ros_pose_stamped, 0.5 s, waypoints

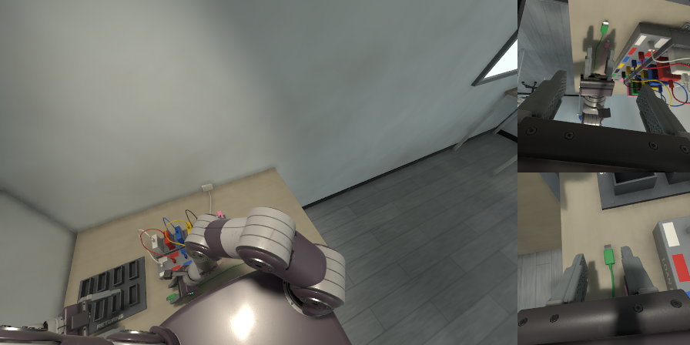R 267 216 52, -1 71 -71, 100 1 0, 46. L 246 343 192, 15 -67 -73, 99 8 13, 94. Base. Camera 13 -27 908, 61 -26 -75, -39 -92 0
right_pose: {position: {x: 0.2668, y: 0.2156, z: 0.0522}, orientation: {x: -0.648, y: -0.658, z: -0.269, w: 0.273}}
right_gripper: {position: 0.0458}
left_pose: {position: {x: 0.2456, y: 0.3431, z: 0.1916}, orientation: {x: 0.647, y: 0.668, z: -0.199, w: 0.309}}
left_gripper: {position: 0.0940}
base: {forward: 0.0000, left: 0.0000, turn_left: 0.000}

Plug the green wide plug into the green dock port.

right_pose: {position: {x: 0.2713, y: 0.2293, z: 0.0249}, orientation: {x: -0.654, y: -0.652, z: -0.270, w: 0.272}}
right_gripper: {position: 0.0189}
left_pose: {position: {x: 0.2459, y: 0.3437, z: 0.1912}, orientation: {x: 0.647, y: 0.668, z: -0.199, w: 0.308}}
base: {forward: -0.0002, left: -0.0009, turn_left: 0.000}
